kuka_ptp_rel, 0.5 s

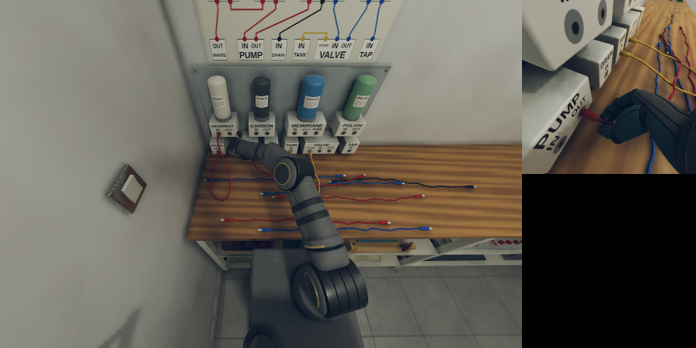R joints -12 66 32 59 111 -63 -15, 636 210 879, 53 30 -80, 1 -94 -35, 8, tips 13 30 103, 20 51 105, 5 51 105. Torso joints 572. Base. Head 0 52. Camera 15 159 1537, 61 0 -79, 0 -100 0

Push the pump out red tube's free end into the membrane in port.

PTP_REL {A1 6.84, A2 -11.84, A3 2.69, A4 15.75, A5 1.14, A6 1.35, A7 -4.19}
GRIP(26.7)
SET_thumb({thumb_x 0.3, thumb_y -1.1, thumb_z -0.3})
SET_index({index_x -0.1, index_y 1.5, index_z -0.1})
SET_middle({middle_x 0.0, middle_y 0.6, middle_z -0.2})
